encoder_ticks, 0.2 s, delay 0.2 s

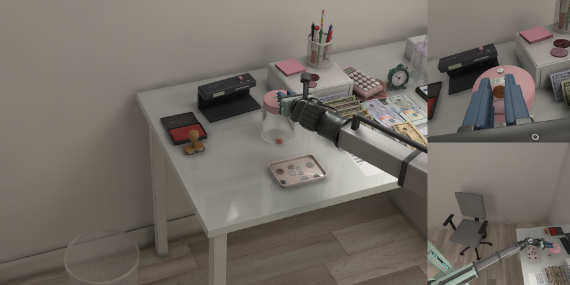R joints -70 90 176 171 -57 -35 -118, 498 929 176, 73 60 -32, 64 -77 0, 18. Camera -1183 415 1353, 72 32 -61, 41 -91 1
1250,3068,176,171,1399,1650,710,18

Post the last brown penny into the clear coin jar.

1256,3034,180,176,1151,1704,933,16
